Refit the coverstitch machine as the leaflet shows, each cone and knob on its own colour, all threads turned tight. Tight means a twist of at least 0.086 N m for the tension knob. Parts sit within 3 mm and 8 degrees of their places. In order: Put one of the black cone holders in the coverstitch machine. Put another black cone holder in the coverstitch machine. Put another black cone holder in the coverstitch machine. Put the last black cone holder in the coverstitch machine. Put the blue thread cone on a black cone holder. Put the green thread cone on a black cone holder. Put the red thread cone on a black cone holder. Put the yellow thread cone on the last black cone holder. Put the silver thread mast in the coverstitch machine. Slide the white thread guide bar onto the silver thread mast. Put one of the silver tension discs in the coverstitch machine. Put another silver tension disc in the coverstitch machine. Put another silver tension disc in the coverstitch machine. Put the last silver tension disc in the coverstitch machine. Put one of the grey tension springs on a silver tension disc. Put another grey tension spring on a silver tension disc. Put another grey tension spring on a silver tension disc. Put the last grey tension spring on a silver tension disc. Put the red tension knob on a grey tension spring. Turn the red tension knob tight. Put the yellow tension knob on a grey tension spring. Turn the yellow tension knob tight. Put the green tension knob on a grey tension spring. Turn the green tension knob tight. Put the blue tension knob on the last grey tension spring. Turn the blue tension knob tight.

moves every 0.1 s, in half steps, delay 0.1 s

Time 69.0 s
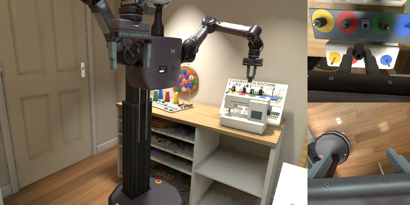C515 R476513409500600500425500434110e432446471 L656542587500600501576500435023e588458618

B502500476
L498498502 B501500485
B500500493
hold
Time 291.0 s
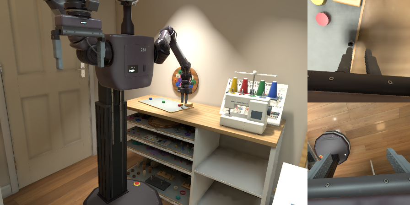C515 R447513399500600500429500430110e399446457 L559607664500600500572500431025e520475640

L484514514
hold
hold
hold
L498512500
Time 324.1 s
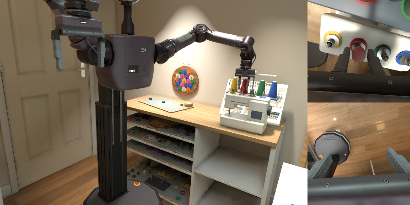C515 R447513399500600500429500430110e399446458 L640559580500600500597500475034e568473599

L498498502500396500500e503502494
L496498501500396500500e503502494
L496498501500396500500e501498494
L496498500500396500500
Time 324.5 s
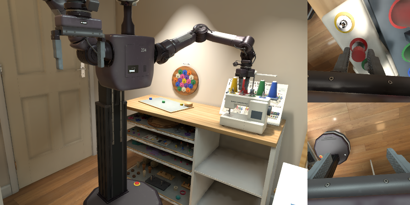C515 R447513399500600500429500429110e399446458 L640559580500600500585500552034e568473599

L496498500500396500500e505502495
L498498502500402500500e501494490
L498498500500440500500
hold
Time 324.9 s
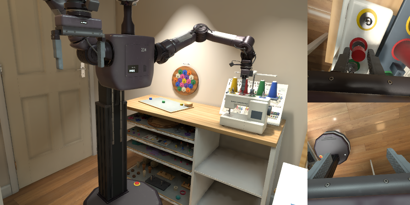C515 R447513399500600500429500429110e399446458 L640559580500600500536500593034e568473599

hold
L496498501500500498500
hold
hold
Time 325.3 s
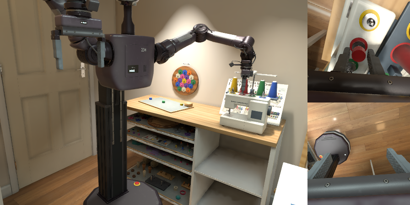C515 R447513399500600500429500430110e399446458 L640559580500600500534500594034e568473600

L498496500500500500497
hold
hold
L496498501
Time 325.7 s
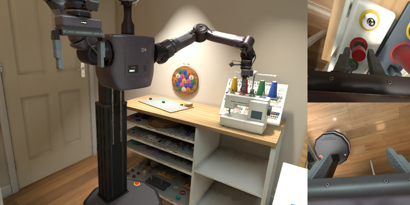C515 R447513399500600500429500430110e399446458 L640559579500600500534500594033e568473599

hold
L496498501500500500497
hold
L498498500500500500497
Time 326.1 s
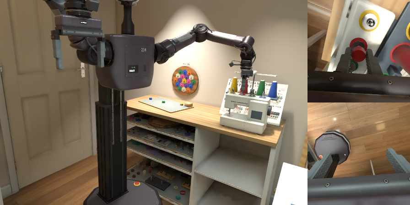C515 R447513399500600500429500430110e399446458 L640559580500600500534500594026e568473599

hold
L498498502500500500497
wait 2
L498498502500508500500
L498498500500544500500
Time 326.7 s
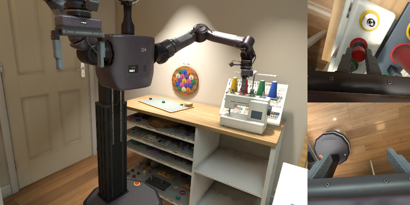C515 R446513399500600500429500430110e399446458 L640559580500600500535500594025e568473599

L498498500500584500500
L498498500500602500500
L498498500500604500500
L498498502500604500500
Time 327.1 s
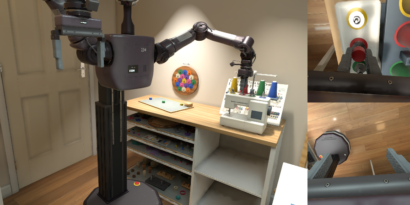C515 R446513399500600500429500429110e399446458 L640559580500600500589500546025e567469596

L498498502500604500500e491474477
L498498502500602500500
L498498502500602500500
L498498500500604500500
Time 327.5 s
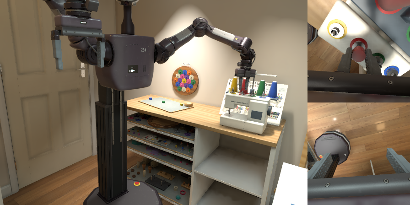C515 R446513399500600500429500430110e399446458 L640559580500600500598500478025e565464592

L498498500500604500500
L498498500500602500500
L498498502500602498500
L498498502500604498500e498492484
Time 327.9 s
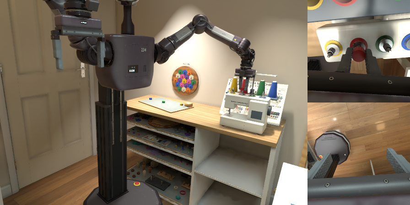C515 R446513399500600500429500429110e399446458 L640559580500600500553500415025e563460587

L498498502500604500500e501500492
L498498500500604500500e503502494
L498498500500604500500e503502494
L498498500500604500500e503502494
